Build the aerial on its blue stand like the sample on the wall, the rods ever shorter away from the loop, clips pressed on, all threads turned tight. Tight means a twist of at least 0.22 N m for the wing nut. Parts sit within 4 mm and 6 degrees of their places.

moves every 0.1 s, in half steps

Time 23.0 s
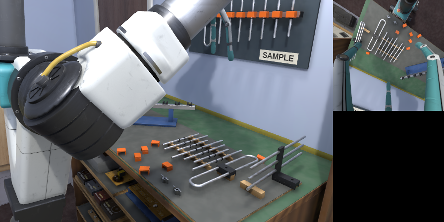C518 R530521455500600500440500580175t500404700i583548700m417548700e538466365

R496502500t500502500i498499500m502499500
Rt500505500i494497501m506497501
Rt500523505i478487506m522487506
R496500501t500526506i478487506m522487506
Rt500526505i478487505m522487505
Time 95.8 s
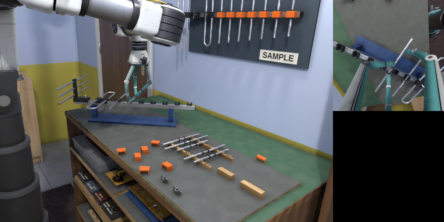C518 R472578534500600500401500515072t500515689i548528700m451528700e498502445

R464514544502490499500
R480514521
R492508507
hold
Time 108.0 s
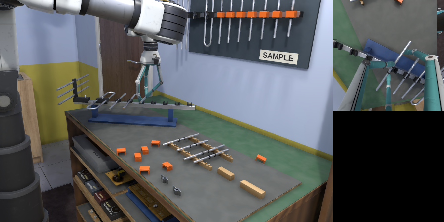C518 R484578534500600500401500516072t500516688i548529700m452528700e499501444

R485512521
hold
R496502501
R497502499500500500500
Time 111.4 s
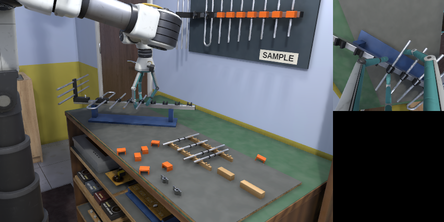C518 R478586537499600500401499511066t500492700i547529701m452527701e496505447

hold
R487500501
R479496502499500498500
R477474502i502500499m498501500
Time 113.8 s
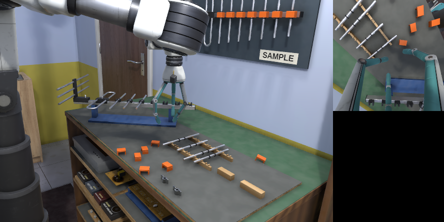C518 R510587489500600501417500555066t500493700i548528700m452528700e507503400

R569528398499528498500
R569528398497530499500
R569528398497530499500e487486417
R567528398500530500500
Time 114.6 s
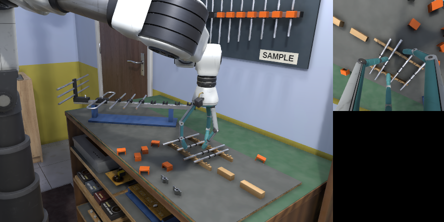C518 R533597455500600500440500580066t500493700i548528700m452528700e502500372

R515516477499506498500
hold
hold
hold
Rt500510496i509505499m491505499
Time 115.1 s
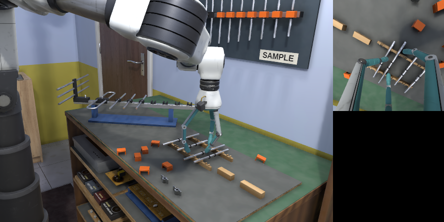C518 R535599453500600500441500581066t500494700i548528700m452528700e501501371

hold
Rt500510496m493504500
Rt500507496i503502500m497502500
hold
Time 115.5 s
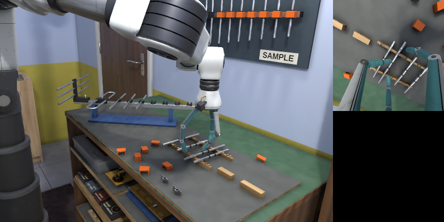C518 R535599453500600500441500581080t500507694i557533699m443533699e502501371

hold
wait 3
R496516500
R493532498
R493540498
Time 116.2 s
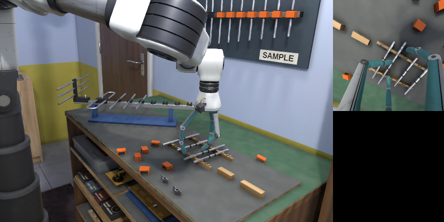C518 R534600453500600500441500581082t500508693i558533699m442533699e501502371

R497534499
R497522499
hold
hold
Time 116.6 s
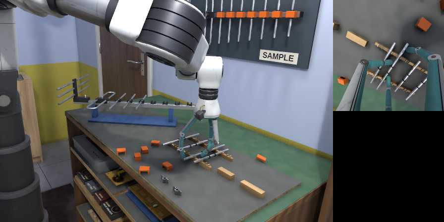C518 R534606452500600500441500581082t500508693i558533699m442533699e501504372

hold
Rt500509495i491495500m509495500
hold
Rt500509495
Rt500509495i495496501m504497501
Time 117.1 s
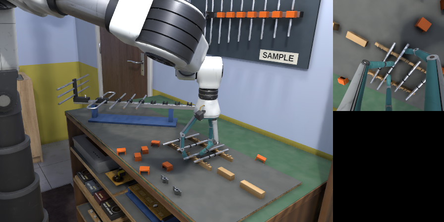C518 R534606452500600500441500581076t500515689i551530699m449530699e501504372

Rt500509495i494494501m505495501
Ri494493501m506494501
Ri493492500m506492500
Ri494492500m505492500
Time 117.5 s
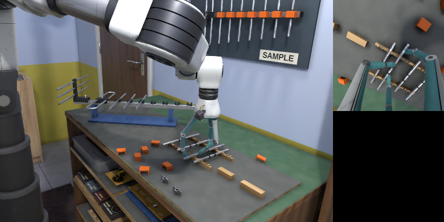C518 R534605452500600500441500581076t500518687i549530700m451529700e501504372

Ri495491500m504491500
hold
hold
R497478503500500500500
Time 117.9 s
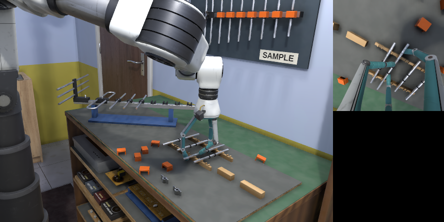C518 R534606452500600500441500581074t500517688i549529700m451528700e501504372

R493454509500498500500
R480438538500490500500e511478513
R465442570500480500500e517486538
R452450596500472500500e522492560
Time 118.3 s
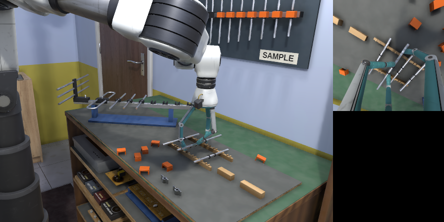C518 R531597458500600500437500577074t500517688i549529700m451528700e503501374

R446458609500470500500
R445462612500468500500
R445462612500468500500
R445462612500468500500
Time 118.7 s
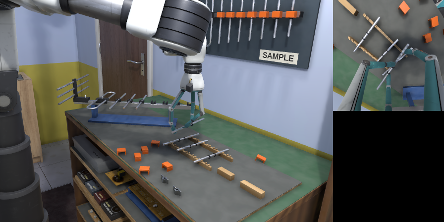C518 R522589478500600500423500564074t500517688i549529700m451528700e506501389

R445462612500468500500
R445464612500468500500e506494598
R445466612500468500500e504488602
R443470613500468500500
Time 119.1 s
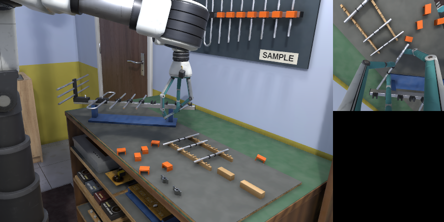C518 R513583498500600500412500547074t500517688i549529700m451528700e508501407

R443474613500468500500
R443478613502466499500
R444482614502466499500
R445490612502468499500
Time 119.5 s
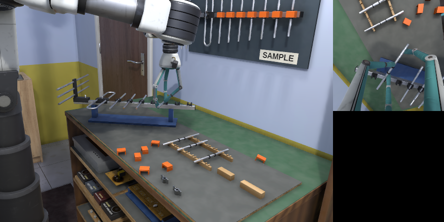C518 R503578519500600500404500528074t500517688i549529700m451528700e505500427

R447496605500470500500
R459506581502478499500
R473514551502486499500e480498549
R487514522
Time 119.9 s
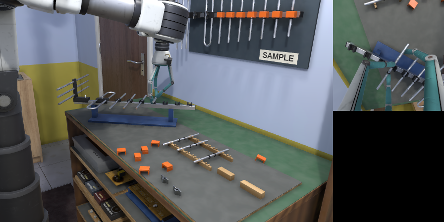C518 R496579534500600500401500513074t500517688i549529700m451528700e500500442

R494508507
R496504501502498499500
hold
hold
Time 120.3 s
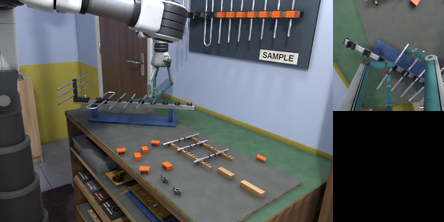C518 R496580535500600501401500511074t500517688i549529700m451528700e500500443

hold
hold
R487508501
R479516502
R475524503
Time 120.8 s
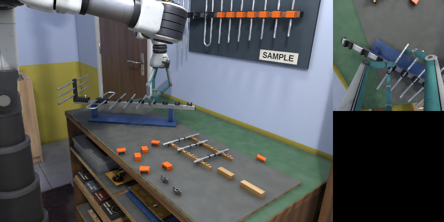C518 R494581535500600501401500511074t500517688i549529700m451528700e499501443

R482526503
R490524502498498501500
R494522500
R496514500500500500500
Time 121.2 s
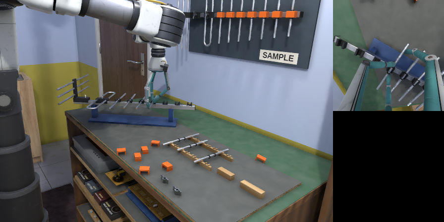C518 R492585536500600500401500511074t500517688i549529700m451528700e498503444

hold
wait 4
R497500499
hold
hold
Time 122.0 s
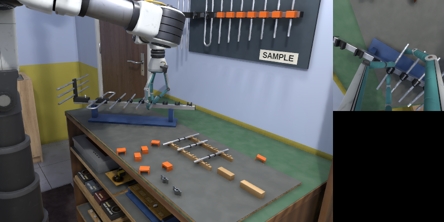C518 R492586535500600500401500511074t500517688i549529700m451528700e498503444

hold
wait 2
Rt500491505i499498499m501499499
Ri500499499m500500499
Rt500491505
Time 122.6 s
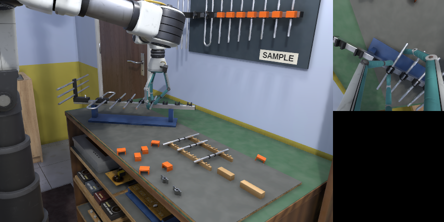C518 R492586535500600500401500511069t500509692i549528699m451529699e498503444

Rt500491504i500499499m500499499
Rt500491504m500498499
Rt500490504i499498500m501496500
Rt500490504i498498501m502495501
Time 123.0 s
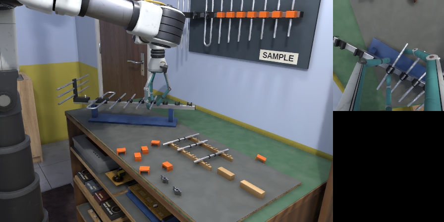C518 R492586535500600500401500511064t500498697i549528699m451529699e498503444

Rt500492503m503494501
Ri497498501m503495501
Ri497497501
hold
hold
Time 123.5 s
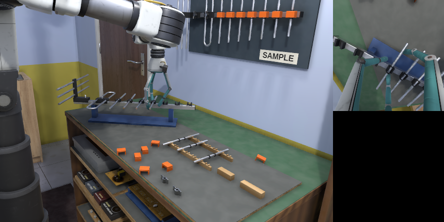C518 R492586535500600500401500511067t500491699i547528700m452527700e498503444

R491502499
R481498501
R481476501i502501499m500502499
R488454496499502498500
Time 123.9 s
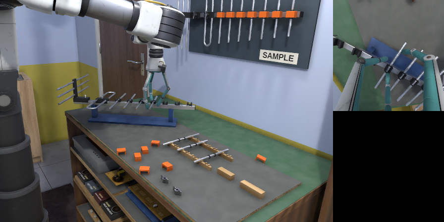C518 R490585535500600500401500511064t500491699i546526700m453525700e498503444

R507450469499514498500t500501500i502502499
R517468450498520501500m499501500
R514486460t500502500
hold
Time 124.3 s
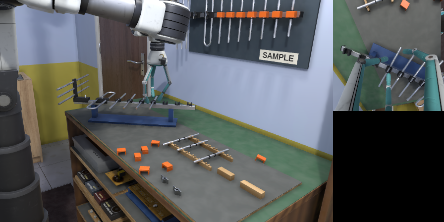C518 R492578529500600500402500520067t500493699i548528699m452528699e502500438

R497502499500502500500
R494502502
hold
hold
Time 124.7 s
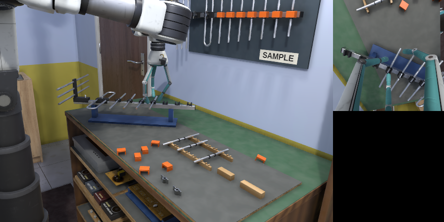C518 R492578529500600500402500520066t500493699i548528699m451528699e502500438

R503504486500506500500
R511506472500512500500
R517508457500518500500
R523508448499522498500
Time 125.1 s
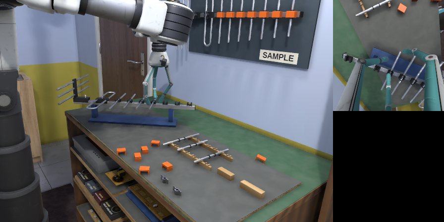C518 R494579525500600500404500526066t500493699i548528699m451528699e503501433

R518508452499518498500
R515508457500516500500
R523520444500524500500
R536532421500534500500
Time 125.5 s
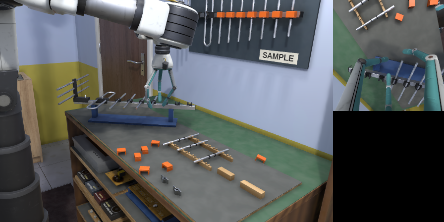C518 R498580516500600500408500538066t500493699i548528699m451528699e505502424

R543544401500542500500
R544546394500544500500
R544548394498544501500e504508400
R545546396498542501500
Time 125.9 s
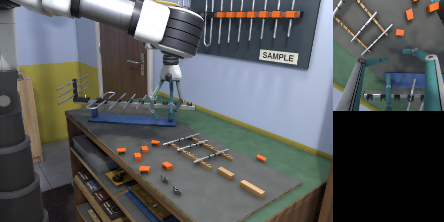C518 R506588498500600500421500561066t500493699i548528699m451528699e506506406

R545546401500542500500
R539544407500538500500
R528540429500530500500
R518532454499520498500
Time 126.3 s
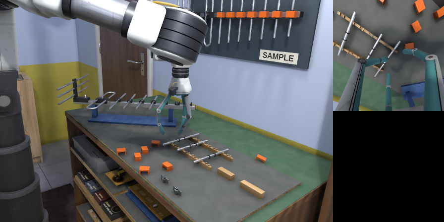C518 R514596481500600500437500578066t500493699i548528699m451528699e505507391

R509520479499510498500
R501510491
hold
hold
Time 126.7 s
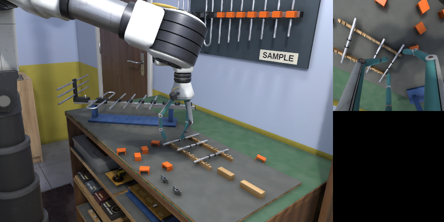C518 R515599478500600500441500581066t500493699i548528699m451528699e505508389

hold
Rt500510497i508505500m492504500
hold
Rt500510496i507504500m493504500
Rt500506497i504502500m496502500
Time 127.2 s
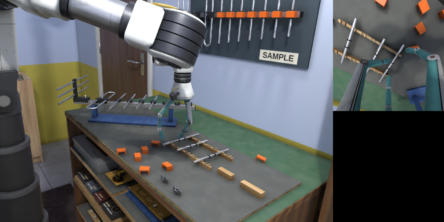C518 R515599478500600500441500581074t500503697i555532700m445532699e505508389

Rt500505497
hold
Rt500501499
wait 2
R498518501
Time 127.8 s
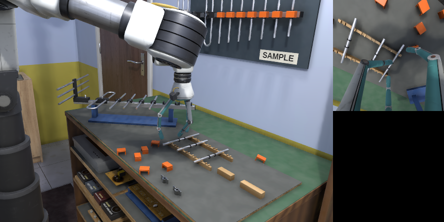C518 R515599478500600500441500581082t500508693i558533700m442533699e505508389

R498532501
R498540501
R498534501500500500500
R496524500
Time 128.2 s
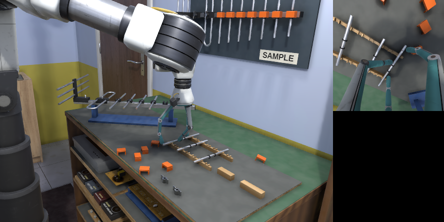C518 R516604478500600500441500581082t500508693i558533700m442533699e504510390

hold
hold
hold
Rt500509495i492496500m508495500
hold
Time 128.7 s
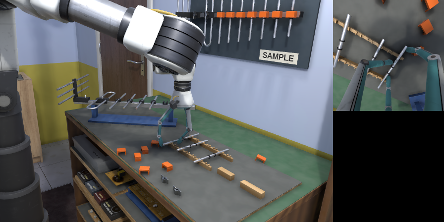C518 R515606478500600500441500581081t500510692i557533700m443532699e504511390

Rt500509495i493496500m508496500
Rt500509495i494495500m506497500
Ri492493500m508494500
Ri493492500m508493500
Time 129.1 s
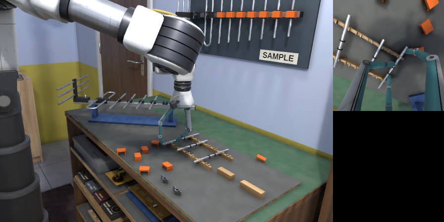C518 R515606478500600500441500581077t500517688i551531700m450531699e504511390

Rt500506496i493491500m507492500
Ri494490500m506491500
Ri495489500m504490500
hold
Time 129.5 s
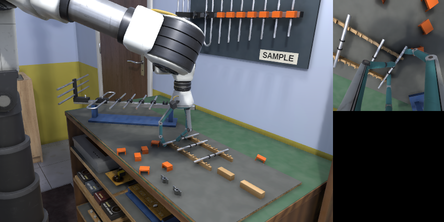C518 R515606478500600500441500581074t500517687i549529700m452529700e504511390

hold
R496478501
R497454508500498500500
R495434532500486500500e514466518
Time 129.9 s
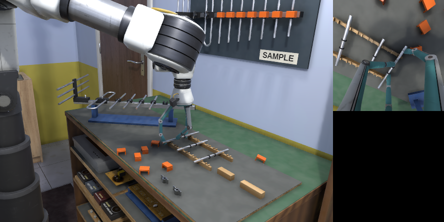C518 R515602479500600500441500581073t500516688i549528700m452528700e504510390

R491428559500474500500
R489430586500464500500
R487436598498460501500
R486440600498458501500
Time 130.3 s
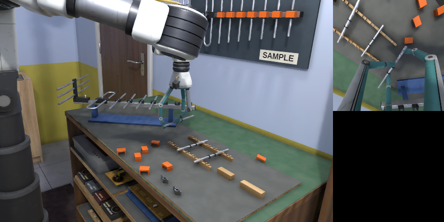C518 R514590491500600500426500568073t500516688i549528700m452528700e507505401

R486444600500456500500
R486454600500456500500
R486462600502456499500
R486472600501458497500
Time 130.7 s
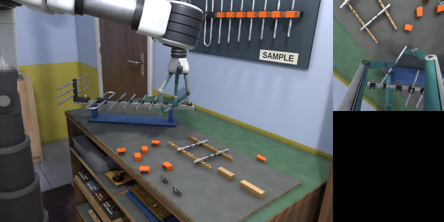C518 R512581510499600500411500545073t500516688i549528700m452528700e506501419

R486480600501458497500
R487488598501458497500
R487494593500460500500
R489506571500468500500
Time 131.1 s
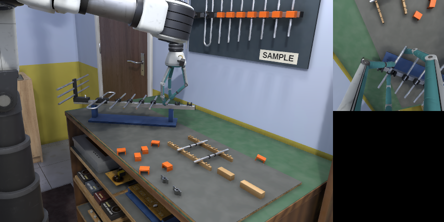C518 R510578525500600500403500524073t500516688i549528700m452528700e503500436

R491514549502478499500e482496548
R494514524
hold
hold
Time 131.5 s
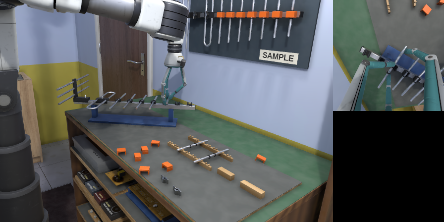C518 R509580534500600500401500511073t500516688i549528700m452528700e500499442

hold
hold
hold
hold
R487508501
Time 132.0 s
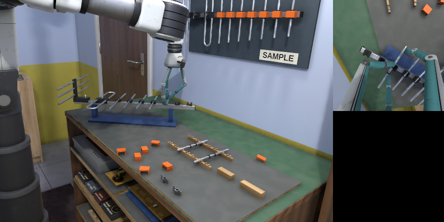C518 R509580534500600500401500511073t500516688i549528700m452528700e500499442

R477516501500502500500
R475522501
R479524502
R487524501
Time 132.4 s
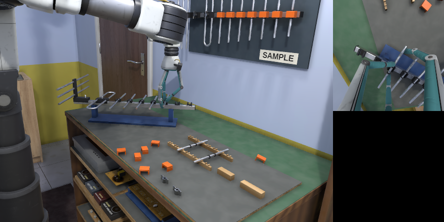C518 R506584534500600500401500512073t500516688i549528700m452528700e500501442

R492522501
R496514500
hold
hold
hold
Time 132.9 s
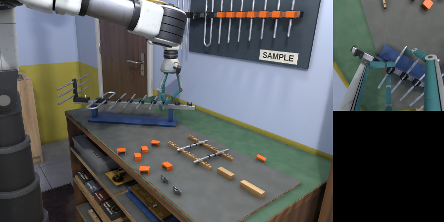C518 R506586534500600500401500512073t500517688i549528700m452528700e499503442

hold
Rt500491505
hold
Rt500491505i496493500
